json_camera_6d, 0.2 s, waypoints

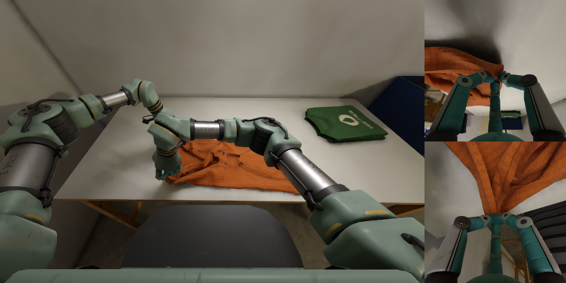R -173 124 558, -22 65 73, 49 72 -50, 0, tips 0 -8 143, 5 1 141, -6 5 143. L -175 -40 705, 35 62 70, -47 -53 71, 0, tips 0 10 144, 6 -5 142, -5 -3 142. Base. Head 0 48. Camera 1389, 0 -67 -75
{"right": {"position": [-0.173, 0.124, 0.558], "rotation": [0.843, -0.248, 0.477, 0.491, 0.717, -0.496], "gripper": 0.000, "thumb": [0.000, -0.008, 0.143], "index": [0.005, 0.001, 0.141], "middle": [-0.006, 0.005, 0.143]}, "left": {"position": [-0.175, -0.040, 0.705], "rotation": [-0.810, 0.577, -0.105, -0.469, -0.530, 0.706], "gripper": 0.000, "thumb": [0.000, 0.010, 0.144], "index": [0.006, -0.005, 0.142], "middle": [-0.005, -0.003, 0.142]}, "base": [0.000, 0.000, 0.000], "head": [0.001, 0.836]}

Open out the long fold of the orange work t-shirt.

{"right": {"position": [-0.183, 0.138, 0.575], "rotation": [0.843, -0.248, 0.477, 0.490, 0.718, -0.494], "gripper": 0.011, "thumb": [0.000, 0.007, 0.134], "index": [-0.013, -0.008, 0.128], "middle": [0.015, -0.009, 0.126]}, "left": {"position": [-0.187, -0.026, 0.722], "rotation": [-0.798, 0.596, -0.084, -0.463, -0.518, 0.719], "gripper": 0.009, "thumb": [0.000, -0.006, 0.134], "index": [-0.012, 0.007, 0.128], "middle": [0.014, 0.008, 0.127]}, "base": [0.000, 0.000, 0.000], "head": [-0.001, 0.836]}
